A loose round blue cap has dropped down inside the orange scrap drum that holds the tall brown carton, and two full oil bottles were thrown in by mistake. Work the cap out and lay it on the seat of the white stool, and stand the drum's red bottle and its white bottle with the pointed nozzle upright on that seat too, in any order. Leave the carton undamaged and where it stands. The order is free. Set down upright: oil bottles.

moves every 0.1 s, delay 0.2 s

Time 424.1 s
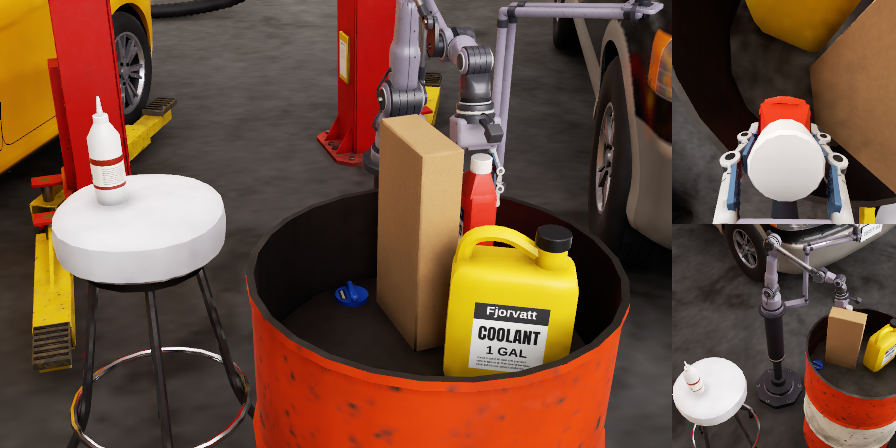C528 R559665591504598479402500481057

R498447504499497500500
R494451516499497500500
R487461530
R481472540500500500500
R474483544500503500500
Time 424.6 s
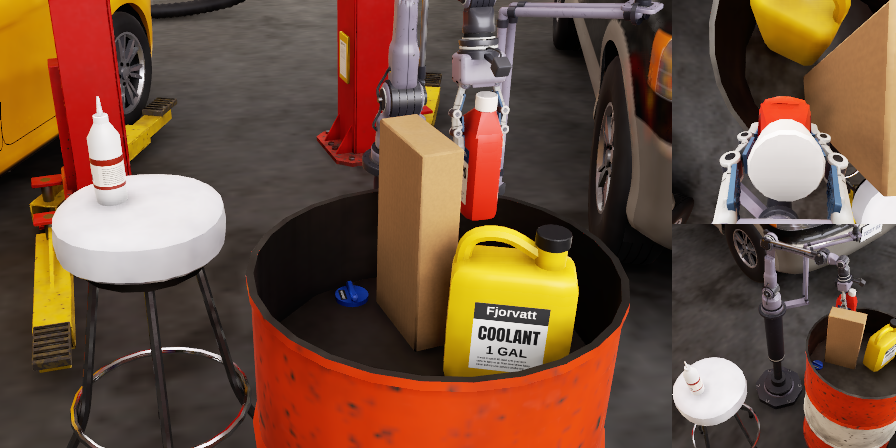C528 R558637592505598479403500476057

R469490543500506500500
R465495541500509500500
R461498539501512500500
R458501536501514500500
R457502533500516501500
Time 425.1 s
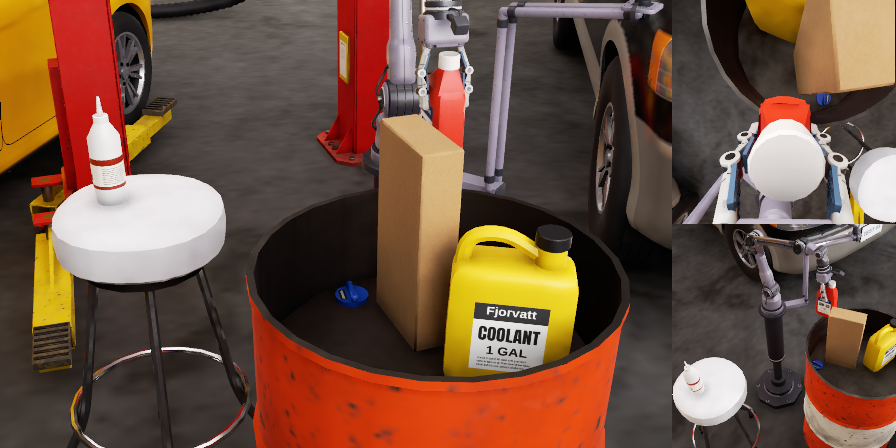C528 R544629615504598478401500484057

R457504530500518501500
R457504528501519501500
R459504524501519501500
R460504522500520501500
R461505520500520500500
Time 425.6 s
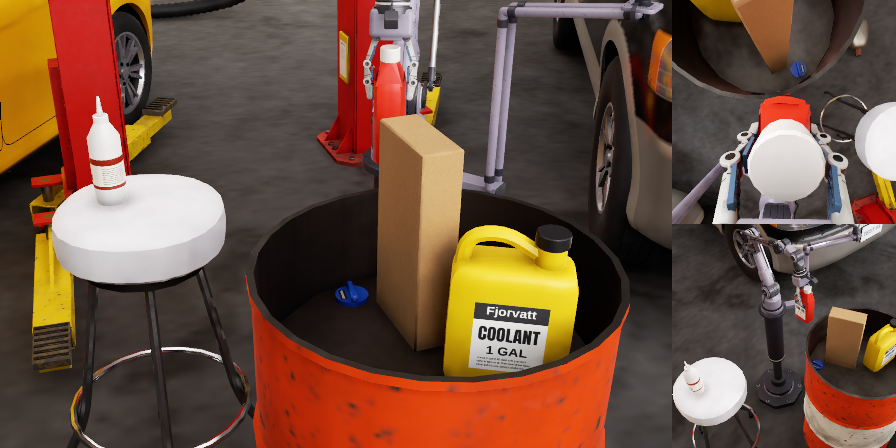C528 R522632633497598479401500514057

R461505520500519500500
R461505519500519501500
R461505518501520501500
R460505518501520501500
R458505518500519501500
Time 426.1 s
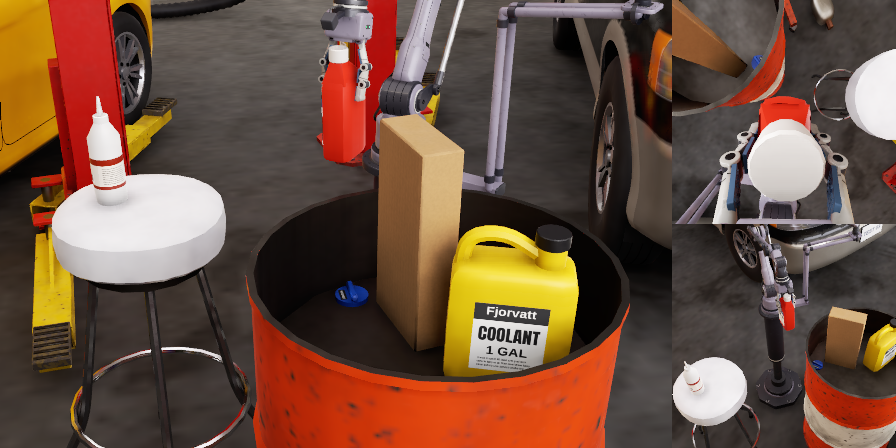C528 R499637645489598481414501552057

R456506519500519500500
R455507520500519500500
R453507521501519501500
R451508522501519501500
R451509522500518500500
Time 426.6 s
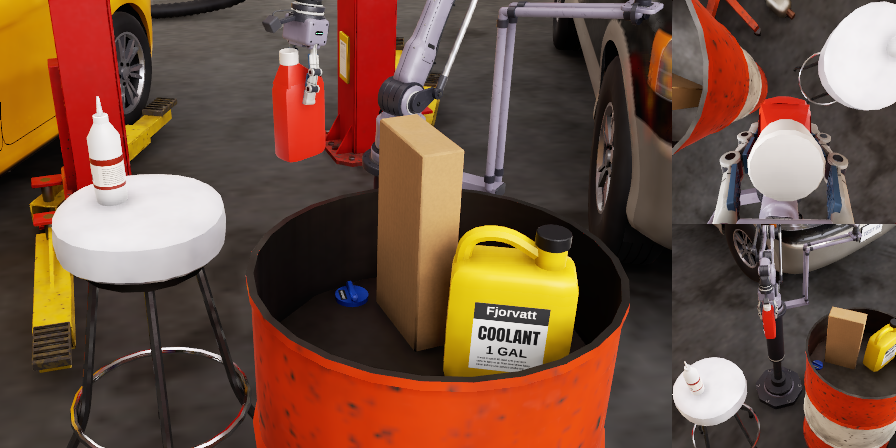C528 R479641655485598485435501576057

R450509522500516500500
R450509522501515501500
R450510522501514501500
R451510522500513501500
R451511522500512500500
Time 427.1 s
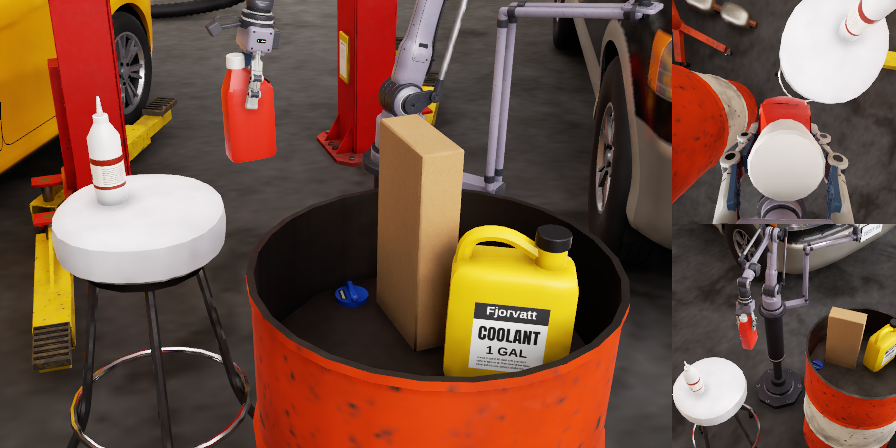C528 R452647668481598492463501593057

R451512521501510500500
R452512521501509501500
R453514521500509501500
R455518521500509500500
R458524519500507500500
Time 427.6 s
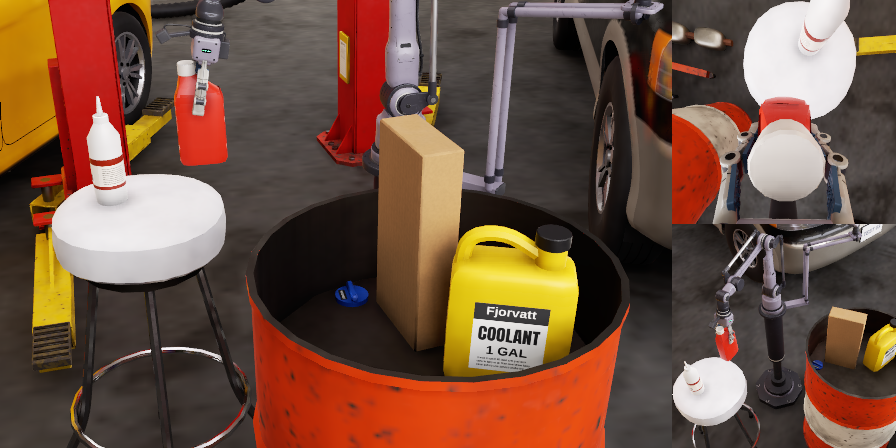C528 R426654680480598496483500599057

R464530516500506501500
R476534510
R488533505500502500500
R497524501
R500514500
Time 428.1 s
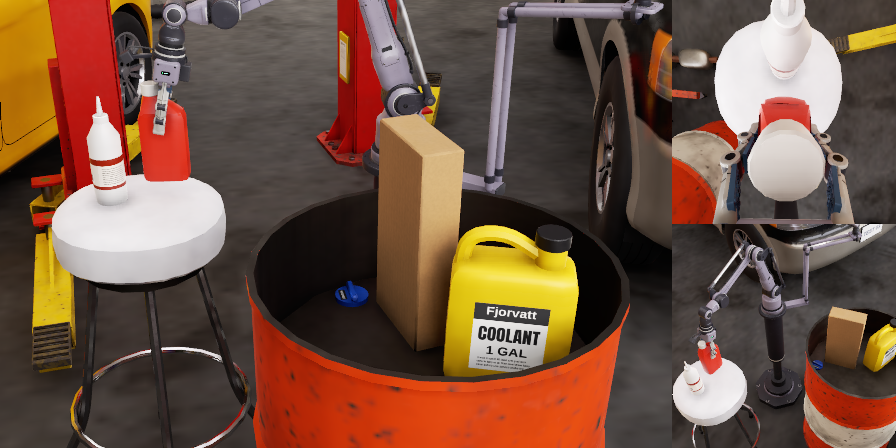C528 R406670690479598499496501600057

R501505499
hold
hold
hold
R501498500
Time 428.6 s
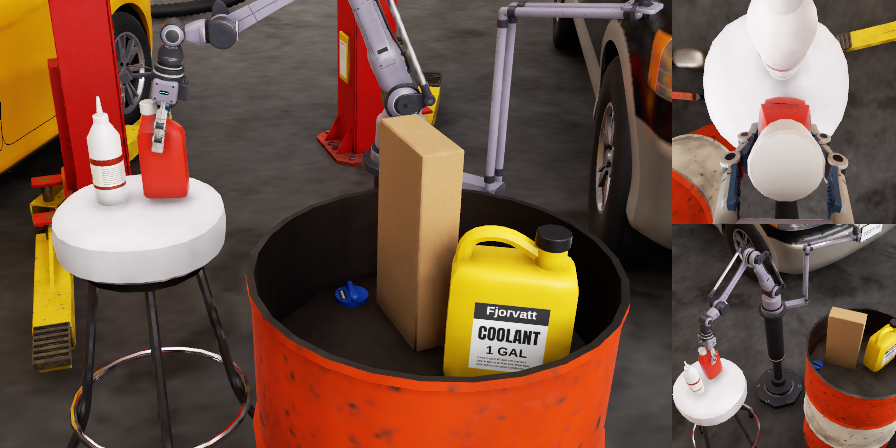C528 R405678690479598499497501600057

R500501500
R500503500
R500503500
R501503500
R500503500
R500503500
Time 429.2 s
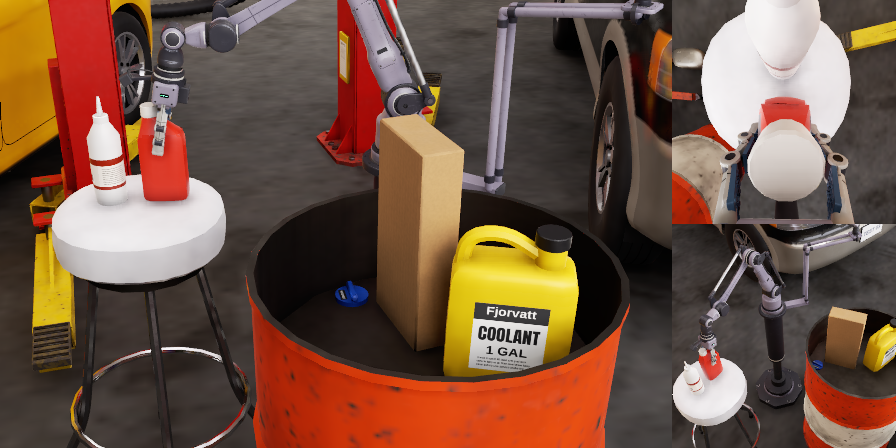C528 R405680690479598499497501600057

R500497500
hold
hold
hold
hold
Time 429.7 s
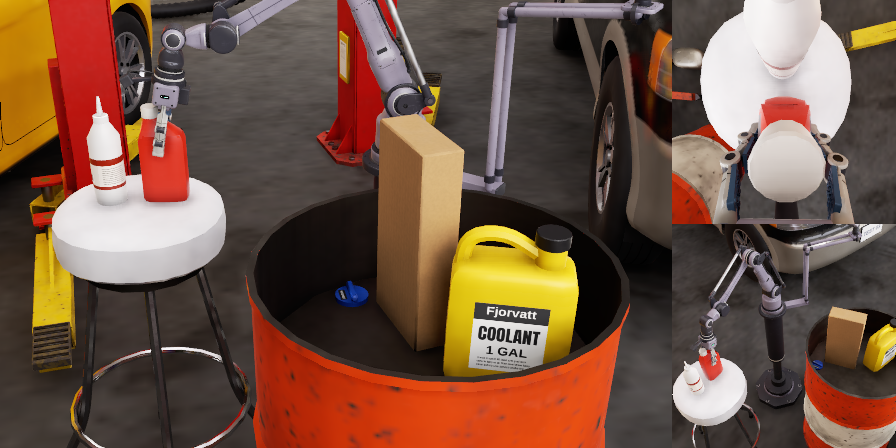C528 R405681690479598499497501600057

hold
R500500500500500500524
hold
hold
hold
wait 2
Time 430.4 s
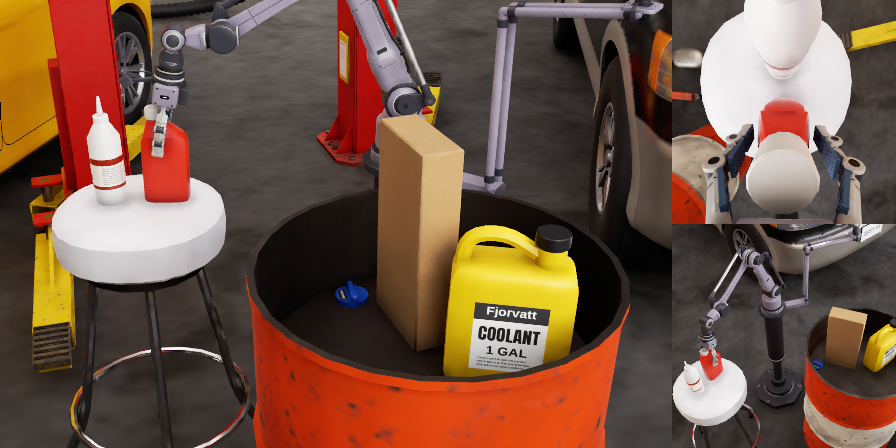C528 R405681690479598499497501600081

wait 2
R502490500
R505477500
R511465501500502500500
R517458501499505499500
R525459501498509498500
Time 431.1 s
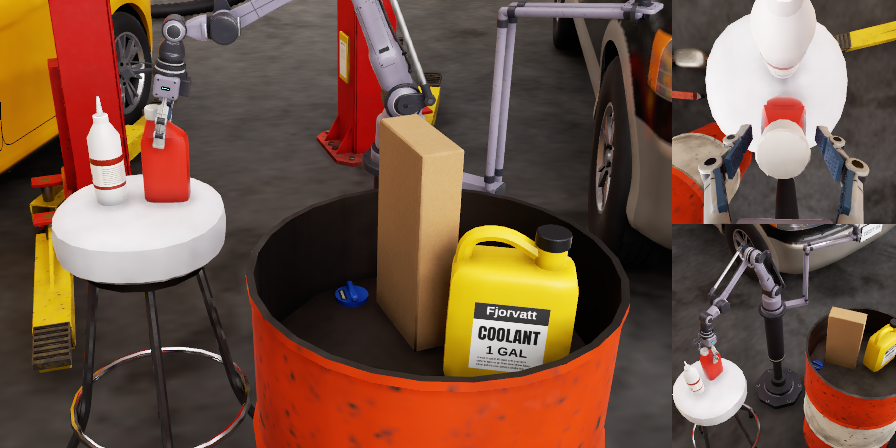C528 R406674690479598499497501600081

R531463500498514496500
R535470496497517495500
R538476490497517495460
R540481481496516494460
R540486473496515494460
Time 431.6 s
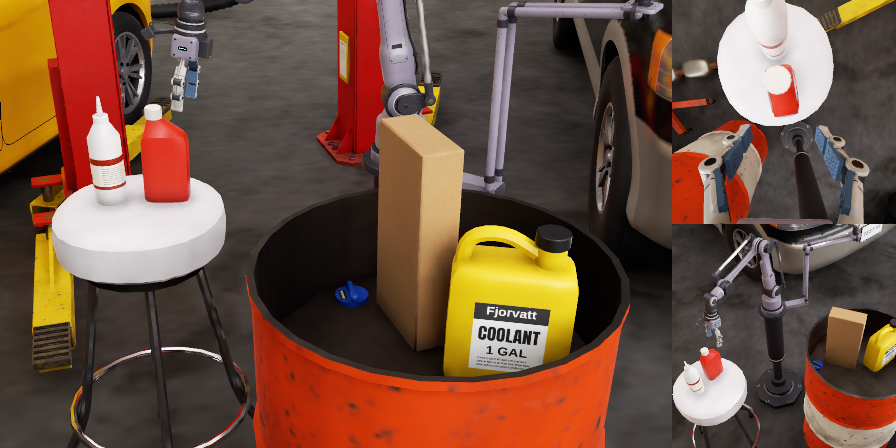C528 R422654689485599499520504598081

R539489467497513494467
R537492463498510494500
R534494460498508493500
R533496459498506493500
R532497458499505494500
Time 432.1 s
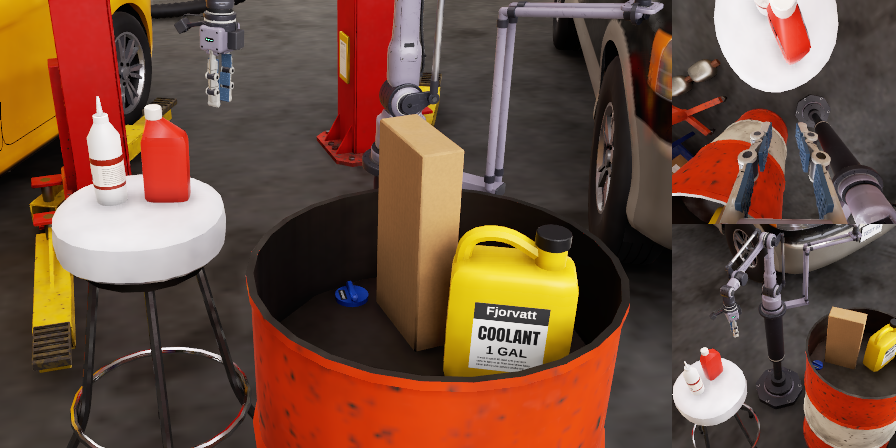C528 R443648672495600496544506590032

R533498457500505494500
R532499457501504494500
R531501457501503494500
R530502457501504494500
R530502457502504494500
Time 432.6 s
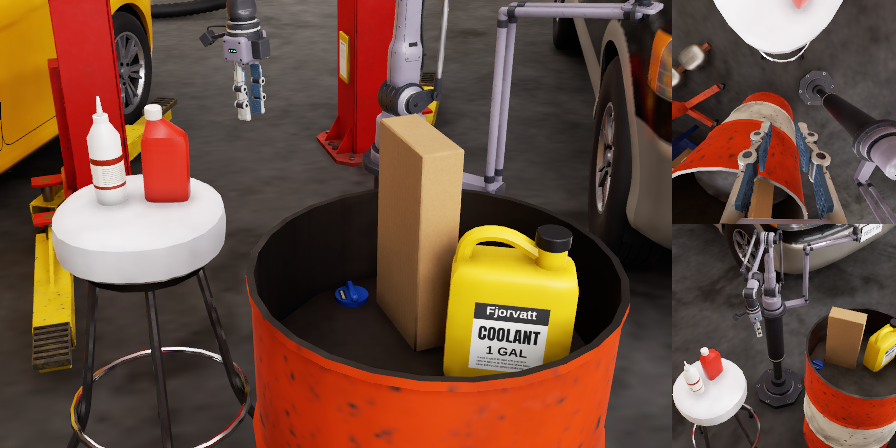C528 R460647649505600496552500585032

R530503456503504494500
R529505456504505494500
R529507456505506495500
R529508457506507496500
R529511456506508497500
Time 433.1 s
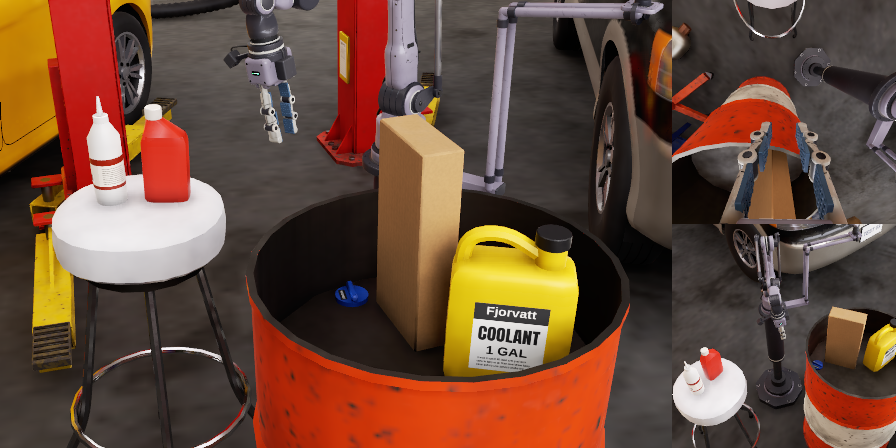C528 R478649622516599503560488579032

R527513457507510497500
R526517459508512498500
R524521461509514499500
R521525465509515500500
R517526471509516501500
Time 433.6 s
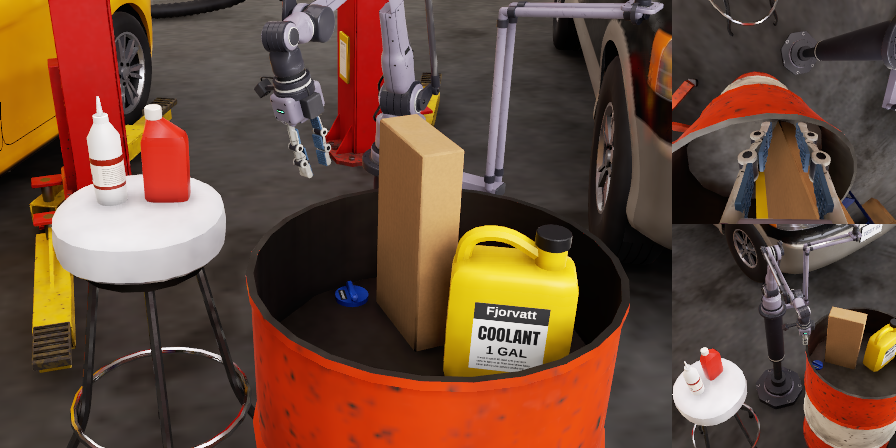C528 R492657599522597514574474562032

R513529477509516503500
R510531481509515504500
R508532485508515505500
R506533489508516506500
R505535493508516506500
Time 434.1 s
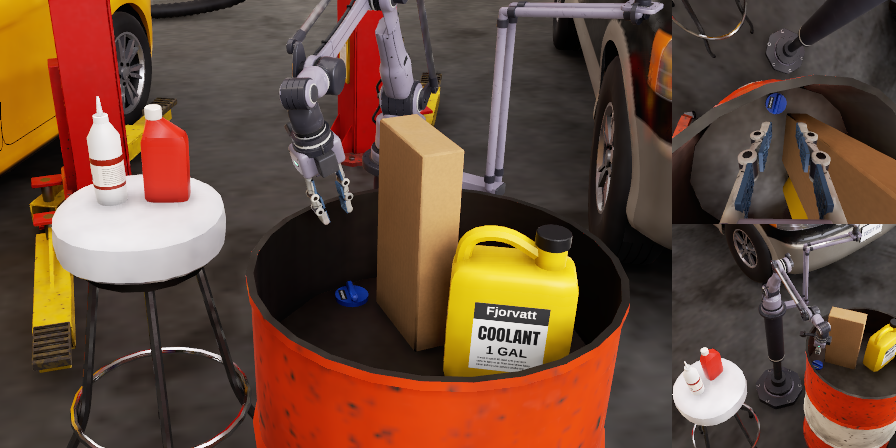C528 R498671587523595523588470536032

R505538495508515506500
R504541500507514507500
R503541505506512507500
R504533508504508504500
R503523509502505502500
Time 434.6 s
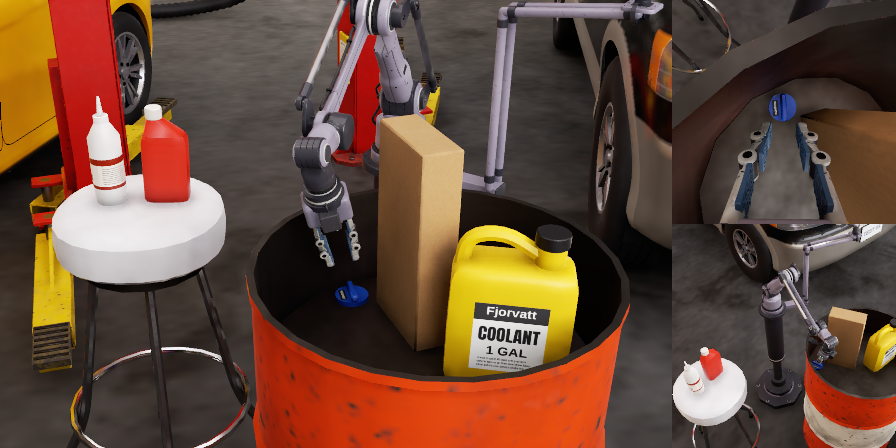C528 R501692585519593531597478506032

R501512506
hold
hold
hold
R502503506
R504508513
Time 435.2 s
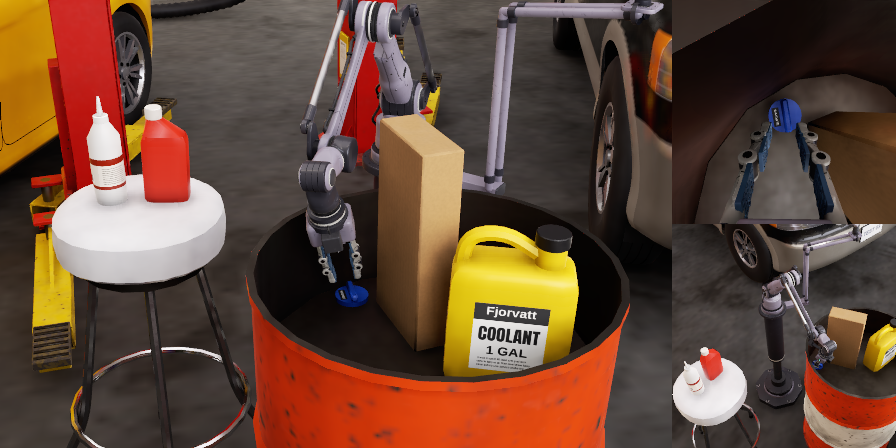C528 R502701588518593532598481499032

R505514516
R505519515
R504518510
R503514506
R502511504
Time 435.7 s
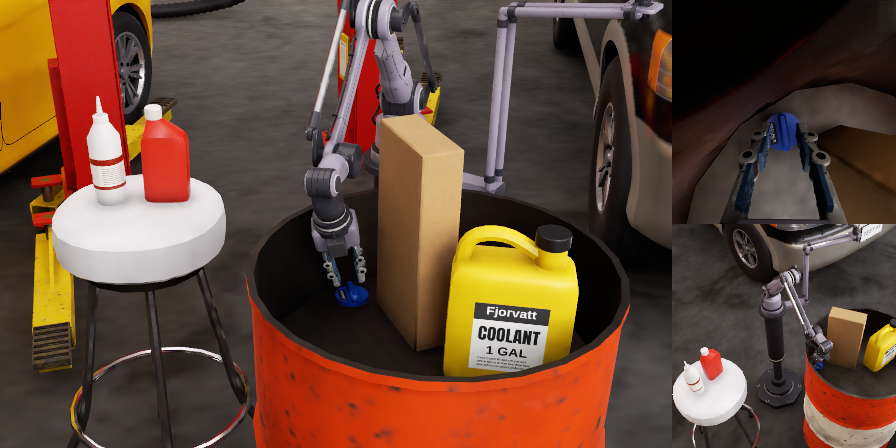C528 R504707595518593532598481499032

R502508503
hold
R501504501500500500467
hold
hold
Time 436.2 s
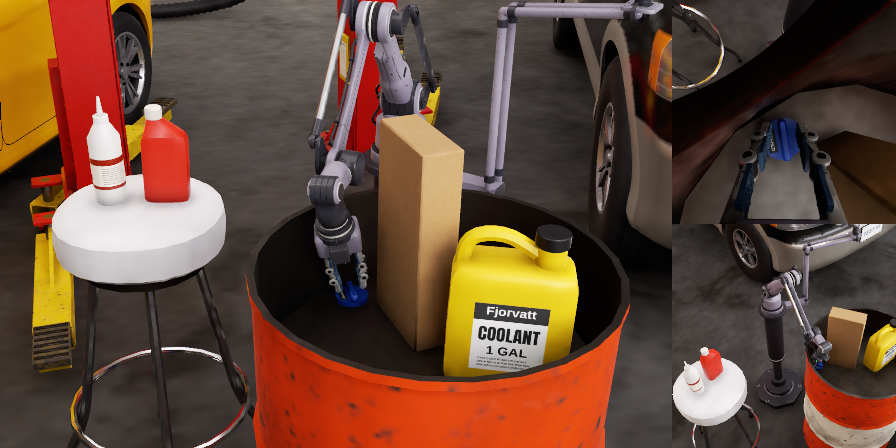C528 R505711596518593532598482499032

hold
hold
hold
R500498499
R498490496
R496482493
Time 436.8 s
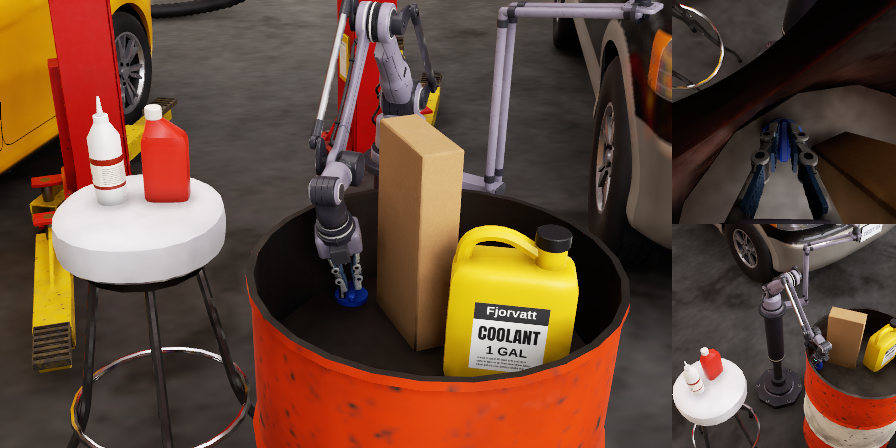C528 R505711596518593532598482499012

R496478492
R497482494
hold
R499498500
hold
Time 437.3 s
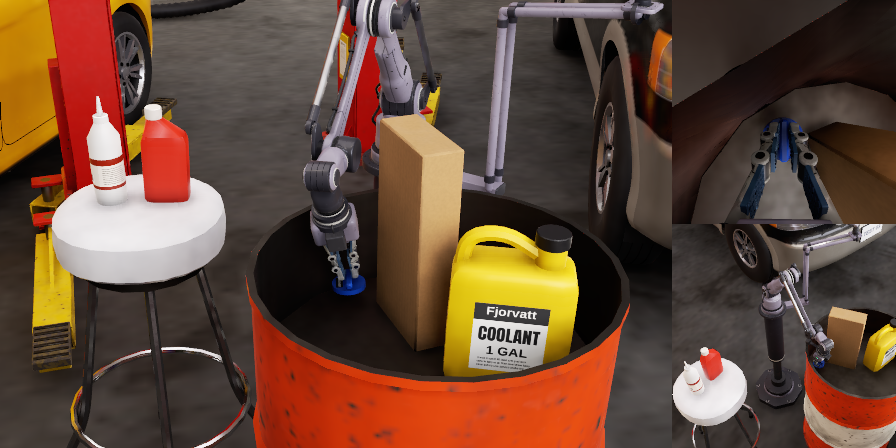C528 R503703593518593532598481499011

hold
R498490495500499500500
R495478490500497500500
R491466485500494500500
R488459482500491500500
R486454480500487500500
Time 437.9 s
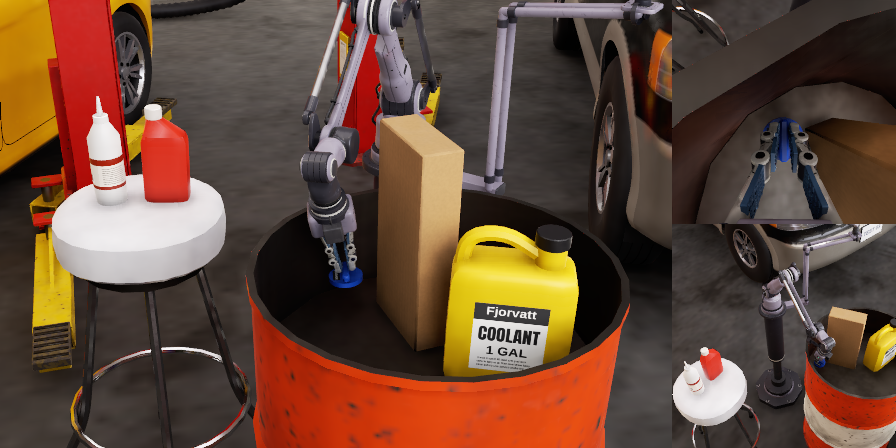C528 R502696590517593533598481502011

R485453480500484500500
R486457483500482500500
R487462487500481500500
R488468491500481500500
R489474495500481500500
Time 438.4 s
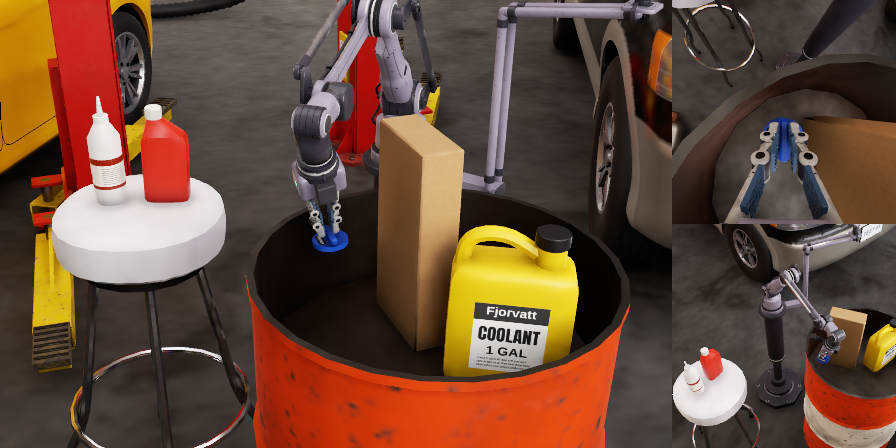C528 R494672581508593537594481529011

R489479500500480500500
R488482504500480500500
R486486508500481500500
R484490511500481500500
R480494515500481500500
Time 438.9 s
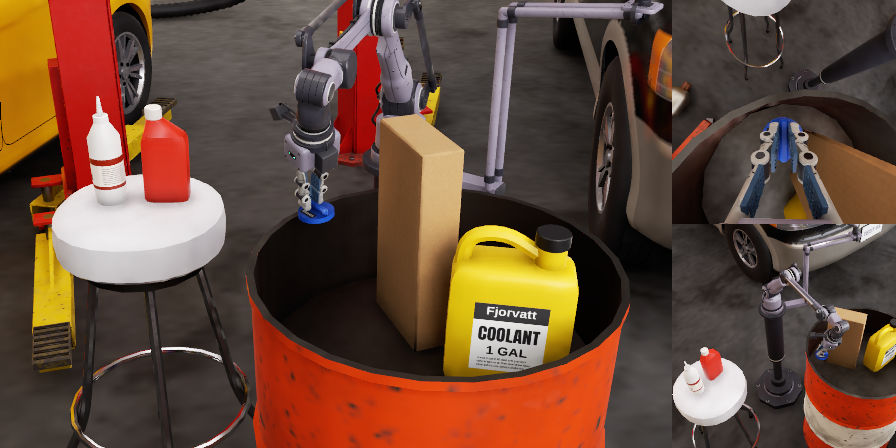C528 R487658581493593537575481563011

R476496519500481500500
R472499524500481500500
R470502527500481500500
R466505530500481500500
R464507532500481500500
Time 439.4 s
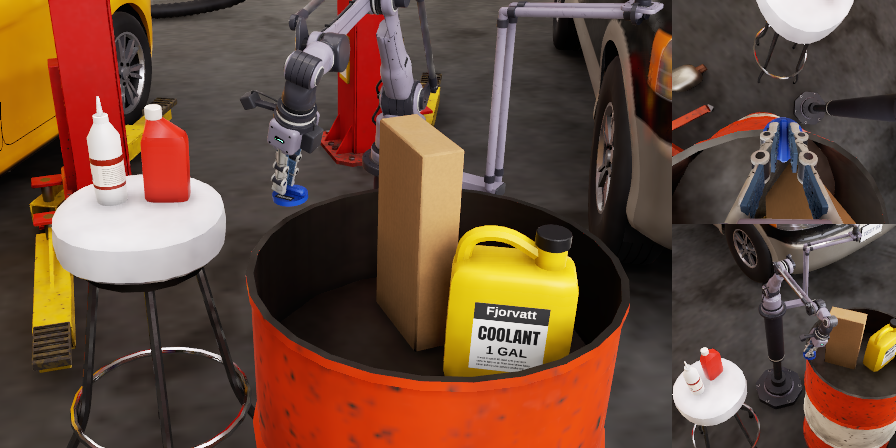C528 R475657591482593532550481584011

R461509535500481500500
R461510535500482500500
R460511536500483501500
R461512536500484501500
R462513536500484500500
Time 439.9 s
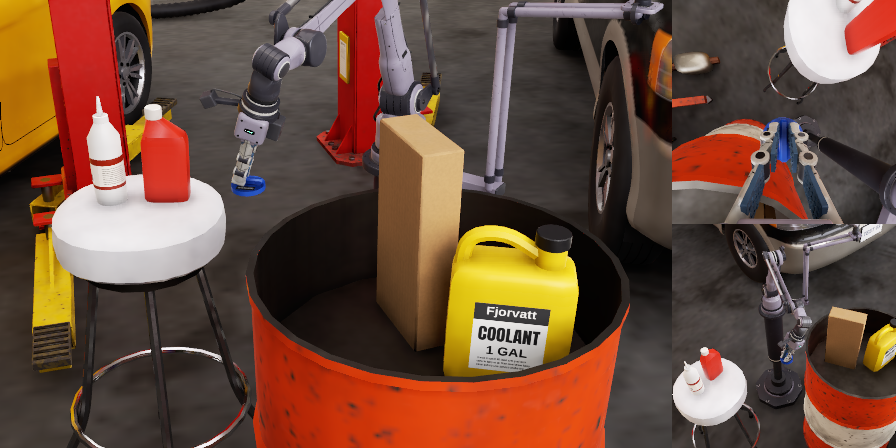C528 R455662609472593524518481596011

R462513536501485500500
R461514536501485500500
R462514535500485500500
R462515536500485500500
R462516535500485500500
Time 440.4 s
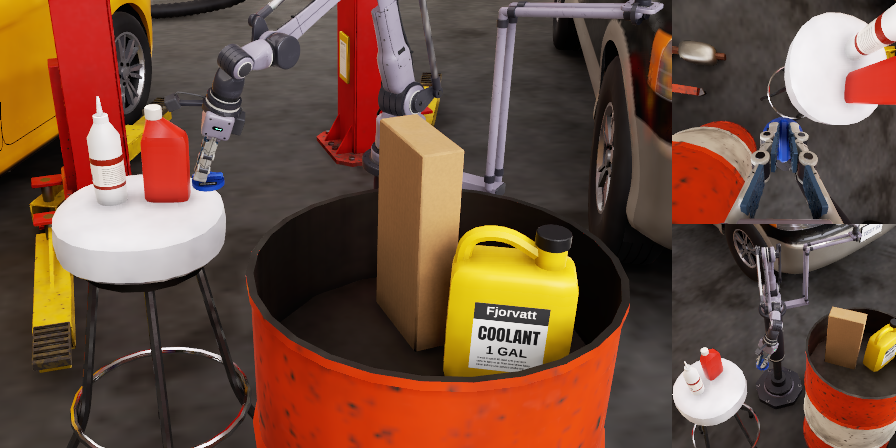C528 R434669629466593515490481598011

R462517535500484500500
R463518535500484500500
R464520535500485500500
R465522533500485500500
R468529529500486501500
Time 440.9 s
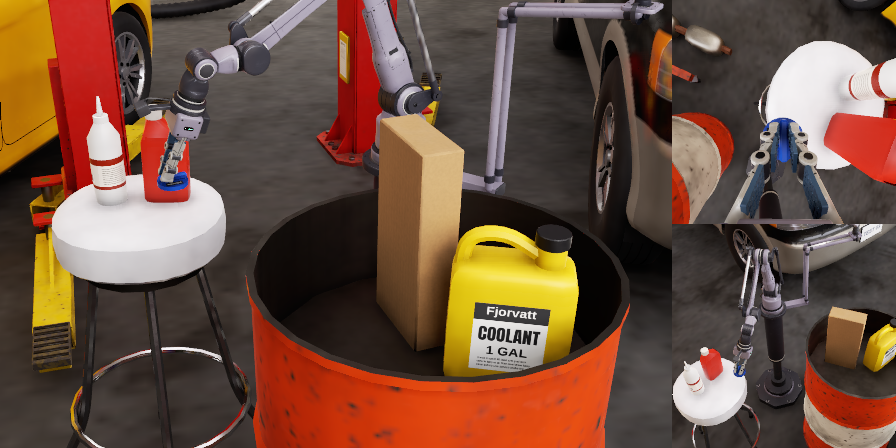C528 R414679649463593504462481591011

R474536525501488501500
R484539516501493500500
R492537508500497500500
R498527502500499500500
R500516501
